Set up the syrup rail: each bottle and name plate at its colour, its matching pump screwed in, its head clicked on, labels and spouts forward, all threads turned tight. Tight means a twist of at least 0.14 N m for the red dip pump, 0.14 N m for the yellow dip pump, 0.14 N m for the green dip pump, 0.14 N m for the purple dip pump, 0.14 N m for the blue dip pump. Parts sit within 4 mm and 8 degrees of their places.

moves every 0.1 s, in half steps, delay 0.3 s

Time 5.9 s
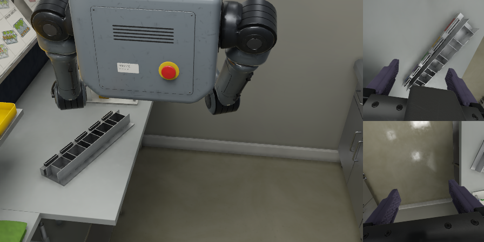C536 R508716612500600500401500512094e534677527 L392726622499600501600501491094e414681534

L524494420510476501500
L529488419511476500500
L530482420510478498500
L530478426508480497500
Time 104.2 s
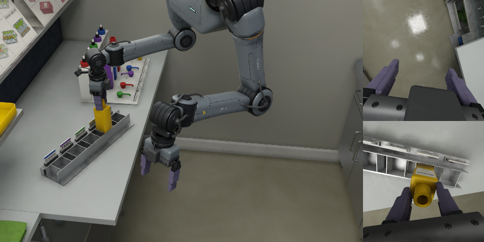C536 R420748616500600500514500599048e503685651 L485719478489599487422500563094e561685538

R497470540502550499500
R494478568501564498500
R493486591499570498500
R492494602500570500500
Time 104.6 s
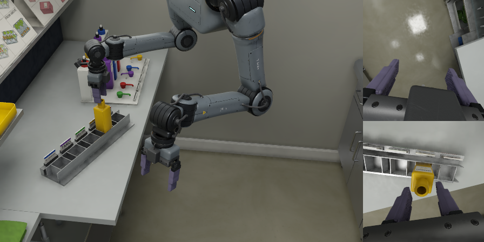C536 R420739618500600499527501596048e504685651 L485719478489599487422500563094e561685538

R491496607502568499500e504500499
R489494607502568499500e494502500
R487492608502570499500e485504498
R489494607502572499500e477504500
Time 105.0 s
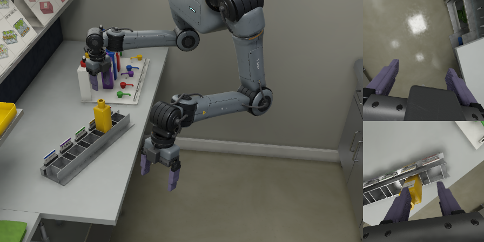C536 R418735636500600499570500571052e508685649 L485719478489599487422500563094e561685538

R489494607502572501500e473506506
R489494607502570501500e466506512
R489496607500570500500e459506518
R489496607500570500500
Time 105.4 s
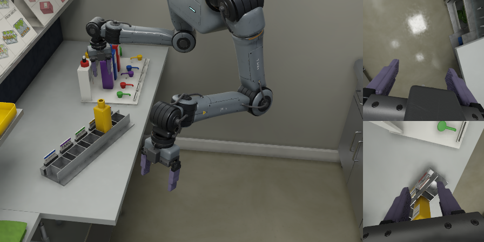C536 R416734660501600499597500525052e505685647 L485719478489598487422500563094e561685538

R489496607502570499500
R489494607502570499500
R489494607502568499500
R490496603502568499500
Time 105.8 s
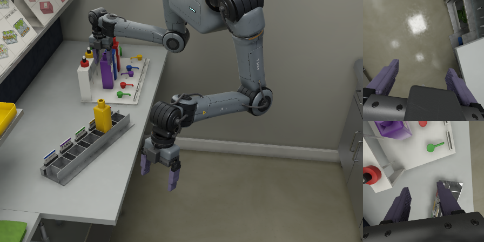C536 R414733683500600499596500471052e496687650 L485719478489598487422500563094e561685538

R492504590500568500500
R494514568500564500500
R496518538502550499500
R498518515502532499500
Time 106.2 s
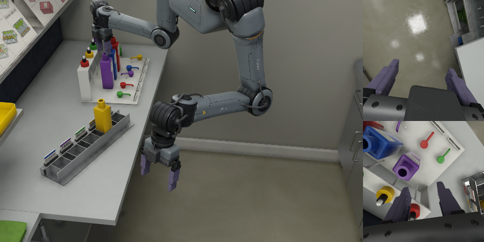C536 R411732706500600500568500426052e484686658 L485719478489599487422500563094e561685538

R499512504500516500500
hold
hold
hold
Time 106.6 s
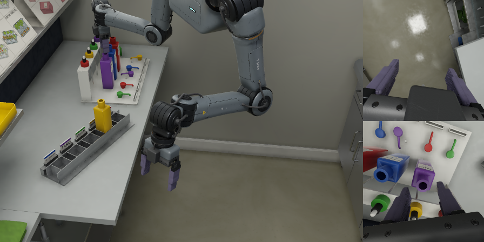C536 R411735716500600500535500406052e478685662 L485719478489599487422500563094e561685538

R499516498502498499500
R499534498
R499542498
R500542500
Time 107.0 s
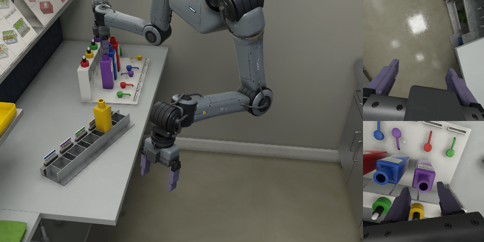C536 R410736717500600500533500406052e477685662 L485719478489599487422500563094e561685538

R500532500
R500520500
R500508500
R500502500
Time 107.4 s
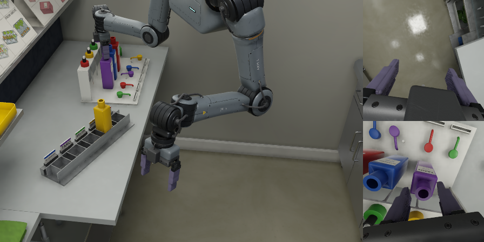C536 R410744717500600500533500406052e475685658 L485719478489599487422500563094e561685538

hold
R500500500500500500460
R500500500500500500460
R500500500500500500460
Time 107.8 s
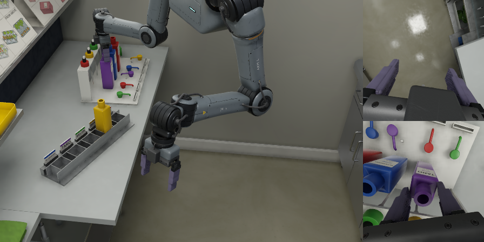C536 R410747716500600500533500406052e474685656 L485719478489599487422500563094e561685538

R500500500500500500460
R500500500500500500465
hold
hold
hold
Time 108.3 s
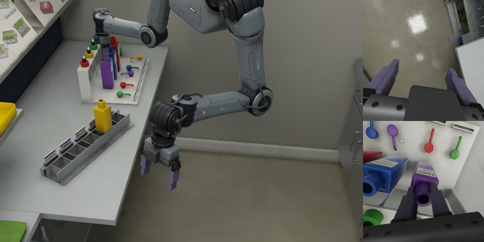C536 R410747716500600500533500406028e474685656 L485719478489599487422500563094e561685538

R499486496500490500500
R498470486500474500500
R495460462502456499500
R491462432500444500500
R490468407500444500500
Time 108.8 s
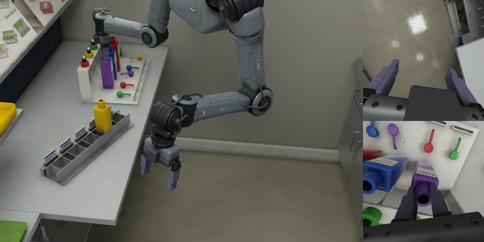C536 R410745715500600500539500408028e474685657 L486719478489599487422500563094e561685538

R488472399500446500500e542504488
R489478395500448500500e537502492
R489480395498450501500e531500493
R488480393498452499500e526500495
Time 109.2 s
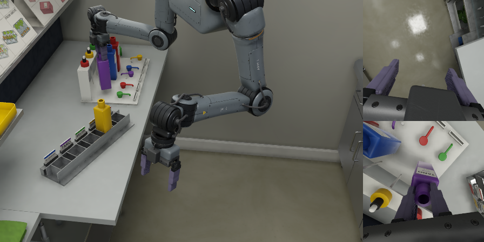C536 R409738699500600501572501431028e483686655 L486719478489599486422500563094e561685538

R487478396499452498500e520500498
R487478396500450500500e515498502
R489478395498448501500e507498502
R489478395498448501500
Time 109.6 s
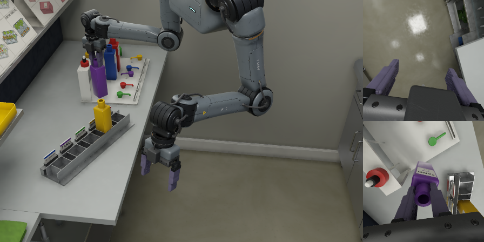C536 R406734676501600500593499463028e491687653 L486719478489599487422500563094e561685538

R487480396500448500500
R487482396500446500500
R487484394500446500500
R488486393498448501500
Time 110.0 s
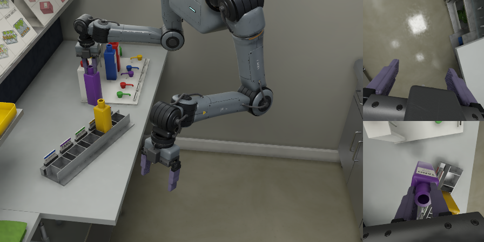C536 R404730652501600500600499501028e493686654 L486719478489599486422500563094e561685538

R488488393498448501500
R488492393500448500500
R488494393500450500500
R488494393498452501500
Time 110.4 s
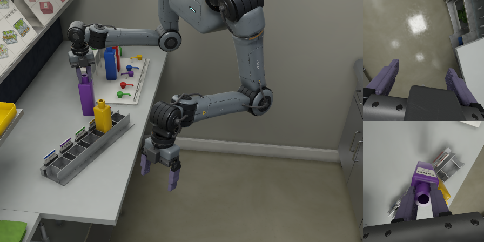C536 R402727629501600500591499541028e489687652 L485719478489599487422500563094e561685538

R488496391498450501500
R490500393500450500500
R491504394500448500500
R492512405498444501500
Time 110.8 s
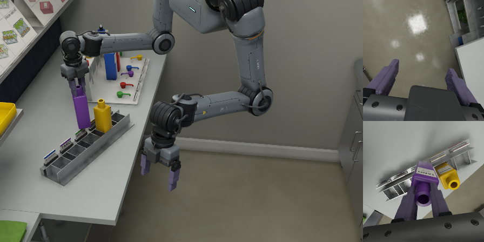C536 R400727605501600500569499573028e481687645 L486719478489599486422500563094e561685538

R494518419498442501500
R497520451500454500500
R496516480500470500500
R497508497498486501500
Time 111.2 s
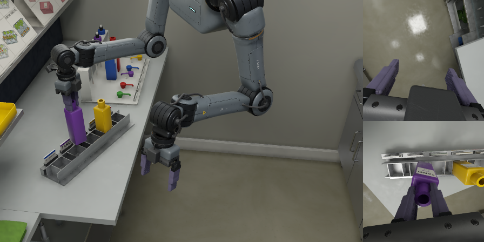C536 R399730583500600501533499594028e473685635 L485719478489598486422500563094e561685538

hold
R500498500500500500500
hold
R498500501
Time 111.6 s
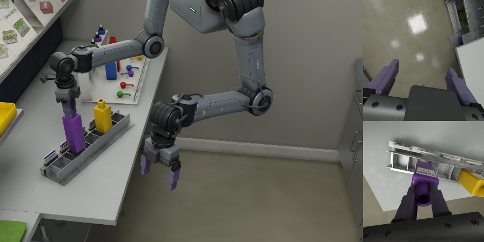C536 R398733578500600500514500599028e471684632 L486719478489599487422500563094e561685538

R494516502500498500500
R492532502499496498500
R496542501
R498544499
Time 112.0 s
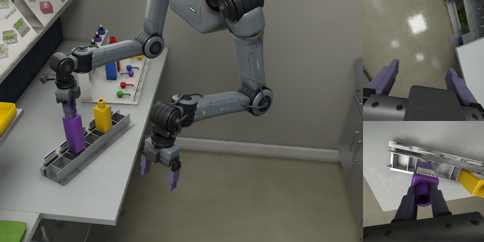C536 R398734578500600500514500599028e471684632 L486719478489599487422500563094e561685538

R500538500
R500528500
R500520500
R498514501
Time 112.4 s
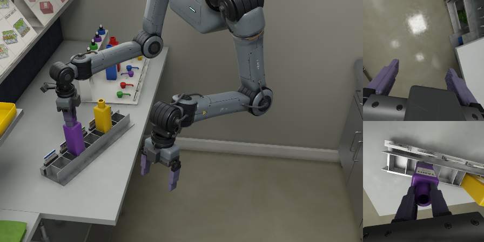C536 R398744578501600500512500599028e470684632 L486719478489599487422500563094e561685538

hold
hold
R500500500502500501500
hold
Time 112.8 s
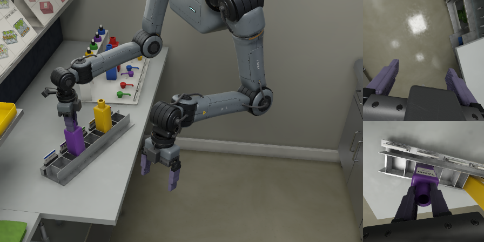C536 R397748578501600500512500599028e469684632 L486719478489599487422500563094e561685538

hold
R501504502500500500520
hold
R500504500
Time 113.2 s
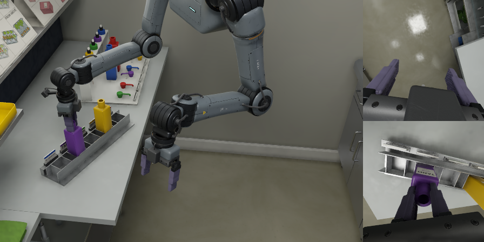C536 R398748578501600500512499599028e469684632 L486719478489599487422500563094e561685538

hold
hold
hold
R500496500
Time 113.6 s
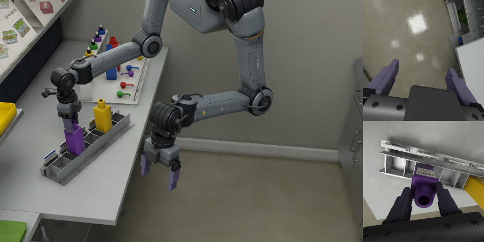C536 R398749578501600500512500599048e469684632 L485719478489599487422500563094e561685538

R500476500
R501456502500502500500
R502454506500512500500
R502462516500526500504
R504472543500542500500
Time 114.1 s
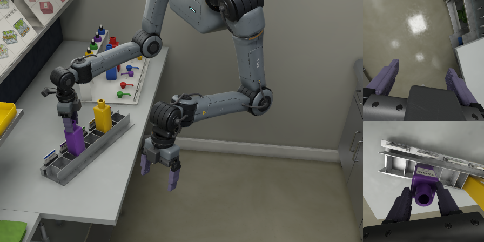C536 R397746579501600501512499599048e469684632 L485719478489599487422500563094e561685538

R506478573502552499500
R508484595502552499500e534510548
R508490602500548500500
R509494606500546500500
